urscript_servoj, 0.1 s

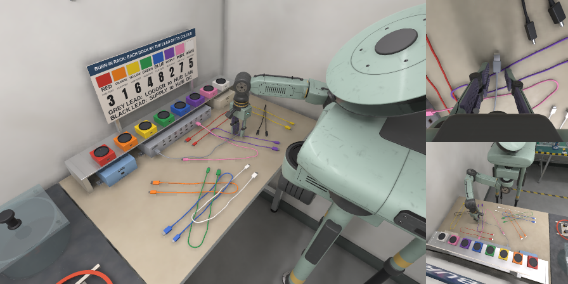R joints 89 106 -81 117 109 -91 126, 598 -196 874, 0 0 -100, -99 11 0, 31. Torso joints 580. Base. Camera 123 525 1582, 49 -56 -67, -76 -66 -1
servoj([1.5501, 1.8550, -1.4112, 2.0358, 1.8981, -1.5823, 2.1908])
rq_move(189)
set_torso([0.580])
set_base([0.000, 0.000, 0.0000])

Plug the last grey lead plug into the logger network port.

rq_move(240)
